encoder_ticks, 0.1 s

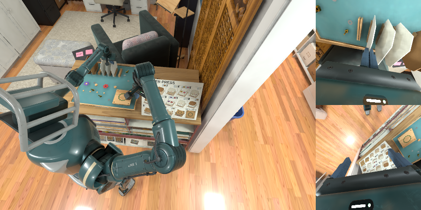R joints 147 41 -114 102 -47 98 -125, 373 -187 1321, 0 0 -100, 0 100 0, 110. L joints 64 27 -27 39 29 -82 23, 662 433 998, 27 15 -95, -48 88 0, 1. Torso joints 497. Base. Camera 77 -457 1952, 43 30 -85, 59 -81 1
3718,2518,752,3210,1512,3165,625,110,2777,2356,1744,2497,2379,1110,2313,1,497,0,0,2048

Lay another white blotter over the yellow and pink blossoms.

3718,2519,752,3211,1512,3165,625,110,2785,2360,1746,2512,2380,1089,2314,0,498,0,0,2048
